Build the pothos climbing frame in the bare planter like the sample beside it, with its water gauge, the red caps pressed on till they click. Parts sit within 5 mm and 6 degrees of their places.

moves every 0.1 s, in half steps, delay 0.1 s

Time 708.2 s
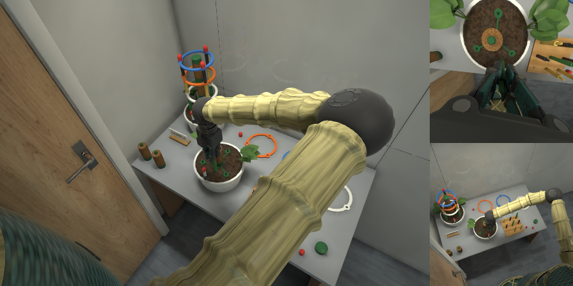C550 R474700406499600499572500431010e544585330

R441498566e443514552
R457510549e454518539
R479526526e474524524
R494528507
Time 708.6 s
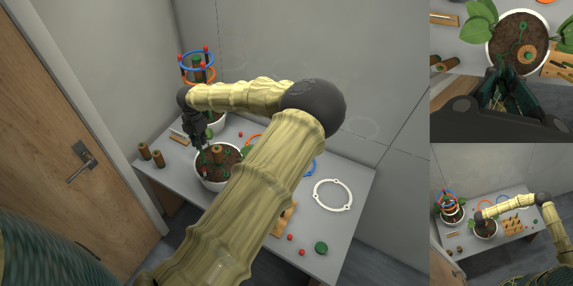C550 R463701419499600499572500431010e534589340

R502514499
hold
hold
hold
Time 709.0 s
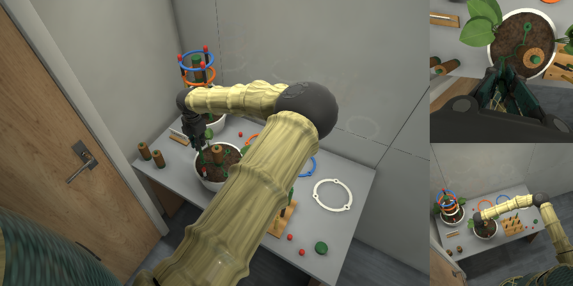C550 R463704419499600500572501431010e534590340

R500502500
R501504502
R501508502
R500510500
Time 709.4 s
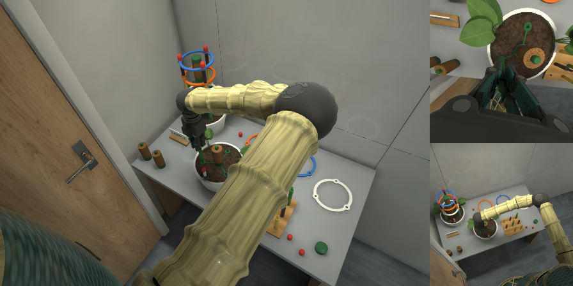C550 R463704420499600500572501431010e534591340

R499516498
R500520500
R500522500
R500520500
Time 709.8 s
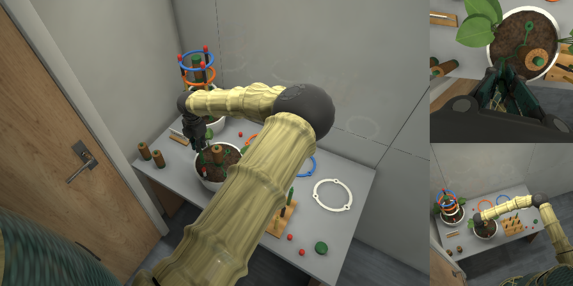C550 R463708420499600499572500431010e533593341

R500512500
hold
hold
R500498500500500500521
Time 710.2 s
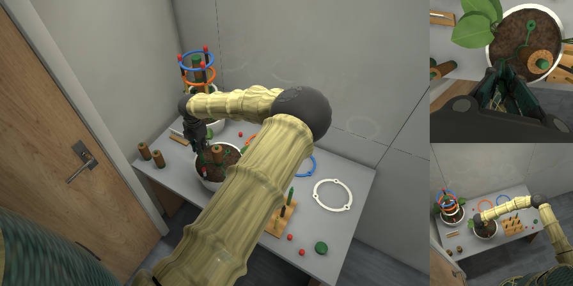C550 R463711420499600500572500431010e533594341

hold
hold
hold
R499494498e502502499
